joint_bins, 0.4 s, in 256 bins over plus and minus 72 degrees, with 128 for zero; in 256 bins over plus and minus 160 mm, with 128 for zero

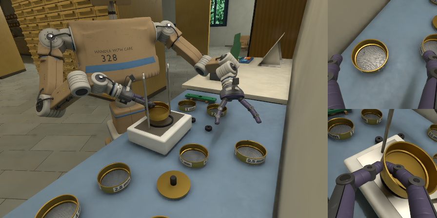R joints 31 17 -37 120 -68 -30 144, 336 44 135, 21 83 -51, 98 -19 11, 0, tips 0 -6 144, 0 6 146. L joints 39 33 -17 82 -53 -28 141, 610 270 117, 72 -39 -57, -47 -88 1, 126, tips 0 75 146, 0 -74 147. Torso joints 453. Base. Camera 1010 -208 461, -82 37 -44, 44 89 -6

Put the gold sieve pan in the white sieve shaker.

128 126 127 125 130 127 124 0 128 128 128 128 128 128 128 128 128 128 128 128 128 255 128 128 128 128 128 128 128 128 128 128
